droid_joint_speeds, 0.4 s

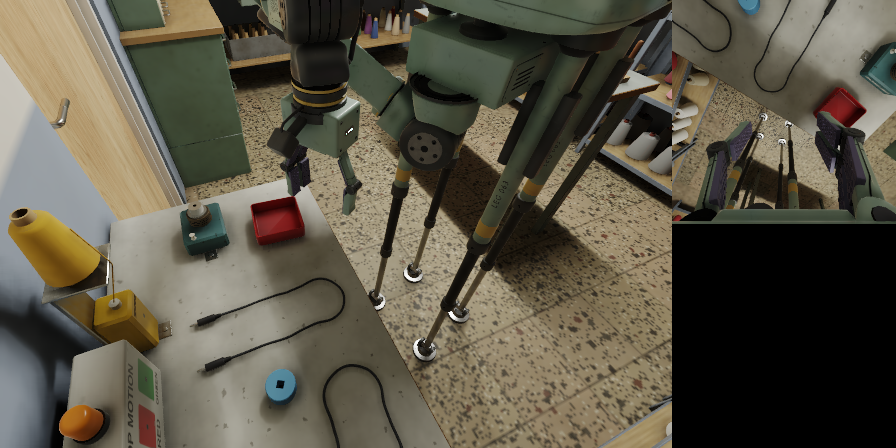R joints 69 116 -54 122 -48 102 50, 528 24 195, 0 1 -100, 27 -96 -1, 80. Torso joints 603. Base. Camera 751 318 530, -43 -51 -74, -77 64 1

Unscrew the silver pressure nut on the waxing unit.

[0.23, -0.08, -0.24, -0.28, -0.24, 0.05, 1.32, 0.33, 0.001, 0.000, 0.000, 0.000]
